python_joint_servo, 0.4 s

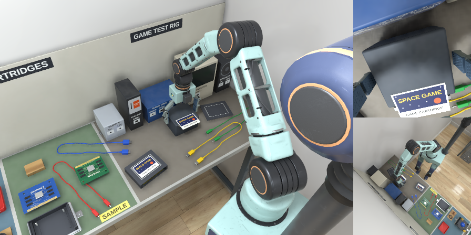R joints 27 48 9 93 -10 40 2, 531 -187 53, 0 0 -100, -26 -97 0, 138. Torso joints 437. Base. Camera -37 451 965, 46 -50 -73, -71 -70 3
arm.servo_j([0.473, 0.829, 0.160, 1.631, -0.182, 0.699, 0.040])
arm.gripper.move(0.138)
torso.move(0.437)
base.move(0.000, 0.000, 0.000)

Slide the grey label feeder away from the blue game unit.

arm.servo_j([0.472, 0.829, 0.159, 1.632, -0.181, 0.697, 0.040])
arm.gripper.move(0.098)
